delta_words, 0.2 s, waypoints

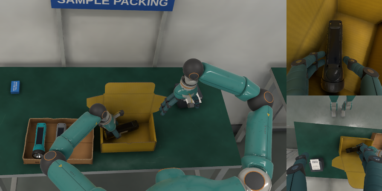R 273 1127 827, 0 100 1, -97 0 -23, 126, tips 0 -75 146, 12 74 147, -12 74 147. L 33 1431 899, 37 90 22, 42 5 -91, 45, tips 0 31 145, 12 -31 147, -12 -31 147. Base. Camera 2250, 9 79 61, 99 -11 0

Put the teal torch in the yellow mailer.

R right 0 L right 0 open 2t500501500i500500500m500500500
